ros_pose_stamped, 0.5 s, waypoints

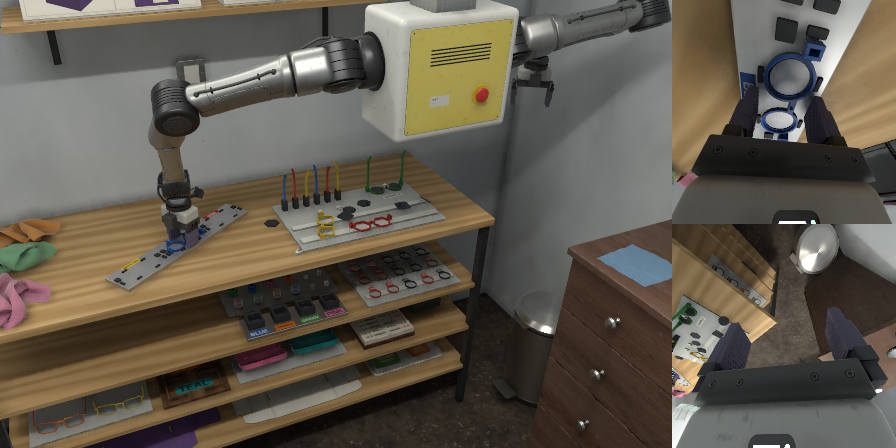R 241 -520 306, 0 0 -100, -57 -82 0, 94. L 337 577 26, 1 0 -100, -83 -55 -1, 58. Base. Camera -1198 810 959, 78 -36 -51, -42 -91 0
right_pose: {position: {x: 0.2408, y: -0.5202, z: 0.3059}, orientation: {x: -0.954, y: 0.300, z: 0.001, w: 0.001}}
right_gripper: {position: 0.0940}
left_pose: {position: {x: 0.3367, y: 0.5766, z: 0.0265}, orientation: {x: -0.880, y: 0.474, z: -0.005, w: 0.002}}
left_gripper: {position: 0.0578}
base: {forward: 0.0000, left: 0.0000, turn_left: 0.000}

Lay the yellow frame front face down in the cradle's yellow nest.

right_pose: {position: {x: 0.2409, y: -0.5202, z: 0.3061}, orientation: {x: -0.954, y: 0.300, z: 0.001, w: 0.001}}
left_pose: {position: {x: 0.3245, y: 0.5238, z: 0.0651}, orientation: {x: -0.898, y: 0.440, z: -0.006, w: 0.003}}
base: {forward: 0.0001, left: 0.0001, turn_left: 0.000}
